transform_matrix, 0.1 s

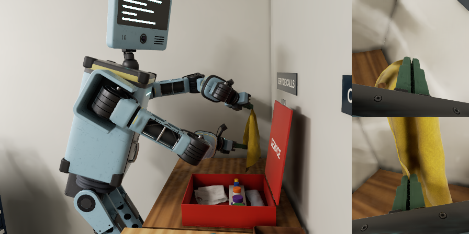R 576 150 907, 92 31 -25, 33 -94 7, 2. L 611 132 1107, 72 55 -42, 67 -72 21, 2. Base. Camera 285 -1179 1285, -2 99 -16, 100 1 -6
right matrix: 0.215 0.335 0.917 0.576 0.150 -0.940 0.308 0.150 0.965 0.072 -0.252 0.907; gripper: 0.002
left matrix: 0.184 0.665 0.724 0.611 0.430 -0.717 0.549 0.132 0.884 0.210 -0.417 1.107; gripper: 0.002
base: 0.000 0.000 0.000

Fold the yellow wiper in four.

right matrix: 0.208 0.334 0.919 0.566 0.250 -0.927 0.280 0.134 0.946 0.172 -0.276 0.911; gripper: 0.001
left matrix: 0.165 0.568 0.806 0.606 0.460 -0.767 0.447 0.135 0.872 0.297 -0.388 1.101; gripper: 0.005
